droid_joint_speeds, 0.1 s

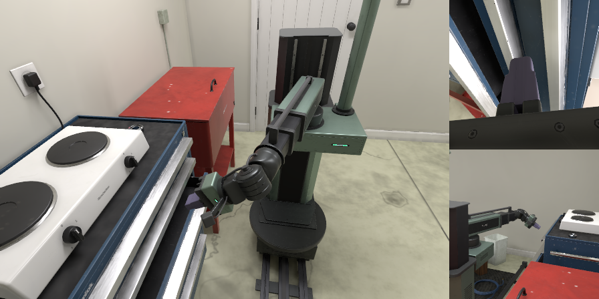R joints 17 71 64 -60 -75 -8, 562 -316 921, 1 -87 -49, 0 -49 87, 0. Torso joints 540. Base. Camera 974 -125 1404, -79 -18 -59, -19 98 -5

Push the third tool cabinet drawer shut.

[-0.12, -0.010, -0.010, 0.00, -0.10, 0.06, 1.00, 0.000, 0.000, 0.000, 0.00]
